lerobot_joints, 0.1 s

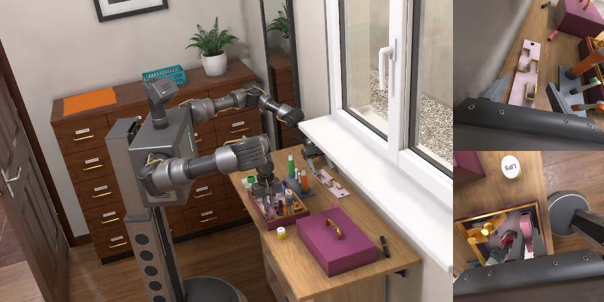R joints 109 15 -113 116 -66 9 78, 449 -114 929, 0 0 -100, -93 -36 0, 15. L joints 90 40 -114 78 -15 24 -102, 681 187 909, 31 -73 -61, -91 -41 3, 76. Torso joints 706. Camera 603 -1687 2047, -16 87 -47, 98 10 -15
{"right_j1.pos": 109.2, "right_j2.pos": 15.2, "right_j3.pos": -113.1, "right_j4.pos": 116.0, "right_j5.pos": -66.1, "right_j6.pos": 9.3, "right_j7.pos": 78.0, "right_grip.pos": 14, "left_j1.pos": 89.7, "left_j2.pos": 39.7, "left_j3.pos": -114.2, "left_j4.pos": 78.2, "left_j5.pos": -15.3, "left_j6.pos": 24.3, "left_j7.pos": -101.9, "left_grip.pos": 69, "t1.pos": 705.8}

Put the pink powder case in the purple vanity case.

{"right_j1.pos": 109.2, "right_j2.pos": 15.1, "right_j3.pos": -113.1, "right_j4.pos": 116.0, "right_j5.pos": -66.2, "right_j6.pos": 9.3, "right_j7.pos": 78.1, "right_grip.pos": 0, "left_j1.pos": 89.1, "left_j2.pos": 37.3, "left_j3.pos": -114.1, "left_j4.pos": 76.5, "left_j5.pos": -15.2, "left_j6.pos": 23.2, "left_j7.pos": -102.0, "left_grip.pos": 69, "t1.pos": 705.8}
